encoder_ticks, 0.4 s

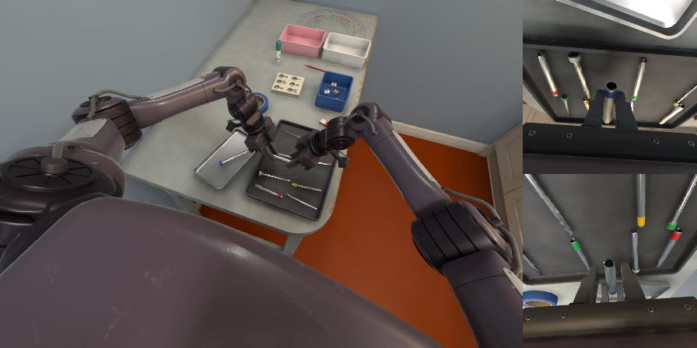R joints 59 -7 -65 38 -66 -13 20, 528 161 893, -7 50 -86, -99 -13 0, 30. L joints 46 49 -56 77 -69 -1 22, 519 227 886, 7 -46 -88, 99 13 1, 15. Torso joints 826. Camera 115 38 1520, 44 25 -86, 50 -87 0
2723,1964,1314,2480,1296,1906,2281,30,2566,2607,1414,2925,1258,2040,2293,15,826

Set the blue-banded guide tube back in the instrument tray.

2718,2124,1373,2669,1194,1904,2329,49,2566,2608,1414,2925,1258,2041,2293,0,826
